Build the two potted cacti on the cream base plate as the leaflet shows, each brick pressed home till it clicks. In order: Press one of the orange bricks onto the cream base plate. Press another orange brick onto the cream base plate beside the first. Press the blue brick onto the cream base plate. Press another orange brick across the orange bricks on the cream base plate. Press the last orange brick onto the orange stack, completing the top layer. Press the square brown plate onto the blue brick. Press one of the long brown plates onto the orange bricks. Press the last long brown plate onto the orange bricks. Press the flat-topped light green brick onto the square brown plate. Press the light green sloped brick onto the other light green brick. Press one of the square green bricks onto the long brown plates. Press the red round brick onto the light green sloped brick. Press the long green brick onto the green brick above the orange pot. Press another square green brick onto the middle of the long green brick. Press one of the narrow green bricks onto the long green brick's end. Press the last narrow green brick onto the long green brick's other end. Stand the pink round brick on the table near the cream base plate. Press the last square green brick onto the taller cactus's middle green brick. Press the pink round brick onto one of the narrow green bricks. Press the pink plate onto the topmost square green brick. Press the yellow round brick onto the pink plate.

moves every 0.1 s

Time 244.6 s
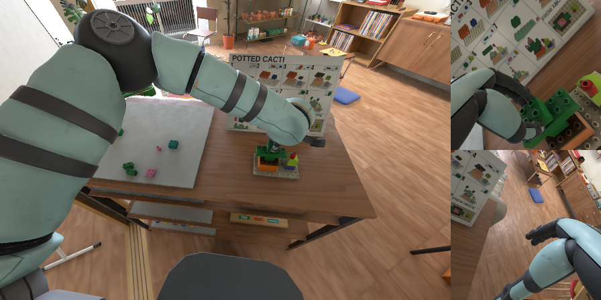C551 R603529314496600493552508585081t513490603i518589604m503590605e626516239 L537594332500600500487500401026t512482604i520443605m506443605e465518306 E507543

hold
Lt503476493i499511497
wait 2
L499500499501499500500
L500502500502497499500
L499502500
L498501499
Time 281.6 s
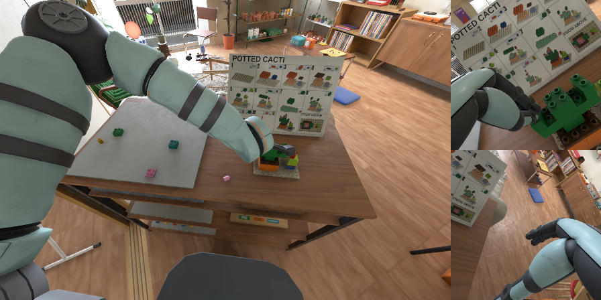C551 R603530314496600493552508585081t513490603i518589604m503590605e627516239 L528593332525596514490517402000t512466604i520460605m505455605e451517308 E507543

hold
Lt501495499i499503499m500501499
L499498499t501491497m500502498
L498497499t502490497i498505498m500503498
Li498505498
Lt502494498m500501500
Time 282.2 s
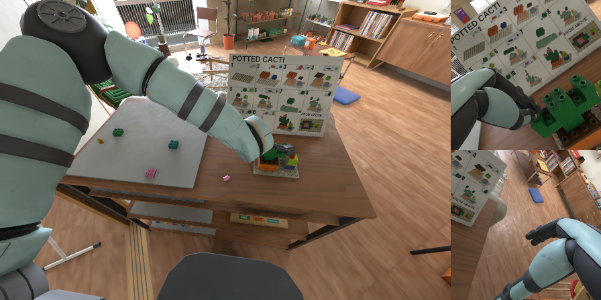C551 R603530314496600493552508585081t513490603i518589604m503590605e627516239 L527592332525596514490517402000t512464604i520460605m505456604e450517308 E507543

Li499502499
Lt502494498m500502500
L499496499t502493498i499503499m500502499
L499493499t502492497i499505498m500503498
L498489499499500502500
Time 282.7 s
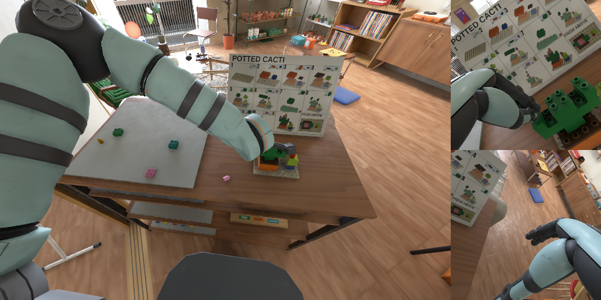C551 R603530314496600493552509585081t513490603i518589604m503590605e626516239 L527591332524596514490517402000t512463604i520459605m506456604e450516308 E507543

L497486500496500507500
L496485501494500511500t501499500i499501500m500500501
L496484501493500512500
L497487500495500509500
L498494499498500504500
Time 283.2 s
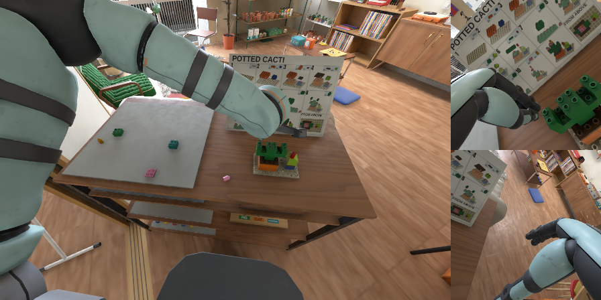C551 R603530314496600493552508585081t513490603i518589604m503590605e626516239 L526584333508600505488506401000t512464604i520458605m506456605e452509304 E507543

hold
hold
hold
L499498499t501503500i501495501m499503497
Lt500517503i501480503m498509487
Lt499528503i497465502m498511473
